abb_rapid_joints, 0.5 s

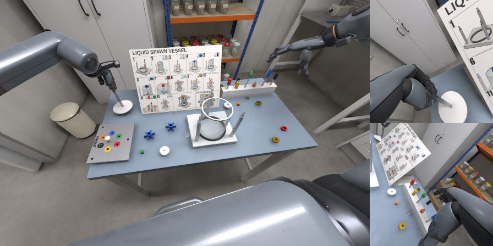R joints -47 120 15 61 -13 59 108, 518 -583 219, 0 1 -100, 91 42 0, 96, tips 17 -31 110, 31 124 111, 6 125 112, -20 124 109. L joints 77 61 -69 81 -114 64 -130, 683 179 142, 0 -1 -100, -99 -13 0, 0, tips 17 -39 122, 24 -52 123, 6 -59 124, -13 -40 64. Torso joints 587. Base. Head -15 54. Camera 122 -19 533, 57 -15 -81, -26 -97 0
T_ROB_R: MoveAbsJ [-46.8,119.6,15.0,61.1,-13.0,59.4,108.1], vmax, fine, tool0;
T_ROB_R: g_MoveTo 96.0;
T_ROB_R: Set_thumb [16.5,-30.7,110.2];
T_ROB_R: Set_index [31.1,124.3,111.4];
T_ROB_R: Set_middle [5.6,125.5,112.2];
T_ROB_R: Set_ring [-19.8,124.5,109.0];
T_ROB_L: MoveAbsJ [77.2,60.9,-68.8,80.8,-114.0,64.4,-130.5], vmax, fine, tool0;
T_ROB_L: g_MoveTo 0.0;
T_ROB_L: Set_thumb [17.4,-39.4,122.4];
T_ROB_L: Set_index [24.0,-52.4,123.4];
T_ROB_L: Set_middle [5.6,-58.9,124.2];
T_ROB_L: Set_ring [-13.2,-40.5,63.9];
Set_torso [587.3];
Set_base [0.0,0.0,0.0];
Set_head [-15.0,53.6];

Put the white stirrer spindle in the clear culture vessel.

T_ROB_R: MoveAbsJ [-46.9,119.6,15.0,61.1,-12.9,59.4,108.1], vmax, fine, tool0;
T_ROB_R: Set_thumb [16.7,-30.4,110.6];
T_ROB_R: Set_index [30.9,124.3,111.3];
T_ROB_R: Set_middle [5.6,126.2,112.5];
T_ROB_R: Set_ring [-19.7,124.2,109.0];
T_ROB_L: MoveAbsJ [85.9,64.3,-64.7,90.4,-108.8,76.6,-128.4], vmax, fine, tool0;
T_ROB_L: Set_thumb [19.4,-61.4,112.7];
T_ROB_L: Set_index [23.0,-43.2,119.6];
T_ROB_L: Set_middle [5.6,-44.7,117.6];
T_ROB_L: Set_ring [-13.2,-40.5,58.9];
